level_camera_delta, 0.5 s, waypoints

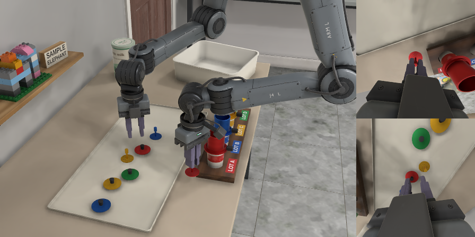R -140 728 1109, 1 100 0, -98 1 -20, 27. L 37 739 969, 0 100 0, 72 0 69, 10. Base. Camera 830, 0 52 85, 100 1 0

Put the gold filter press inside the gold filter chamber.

R468529489500495501500 L500500500500500500497
